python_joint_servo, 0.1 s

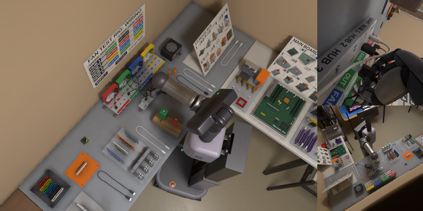R joints 97 14 -29 111 -43 96 -57, 436 -313 853, 82 -29 -50, 36 93 5, 3, tips 16 31 90, 14 54 92, 5 38 52, -9 37 47. Torso joints 826. Base. Camera 221 376 2443, 7 -36 -93, -95 -30 5
arm.servo_j([1.696, 0.243, -0.504, 1.937, -0.749, 1.673, -0.990])
arm.gripper.move(0.003)
arm.move_thumb(0.016, 0.031, 0.090)
arm.move_index(0.014, 0.054, 0.092)
arm.move_middle(0.005, 0.038, 0.052)
arm.move_ring(-0.009, 0.037, 0.047)
torso.move(0.826)
base.move(0.000, 0.000, 0.000)

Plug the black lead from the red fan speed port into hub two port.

arm.servo_j([1.697, 0.242, -0.503, 1.937, -0.747, 1.669, -0.989])
arm.gripper.move(0.000)
arm.move_thumb(0.021, 0.059, 0.063)
arm.move_index(0.024, 0.021, 0.062)
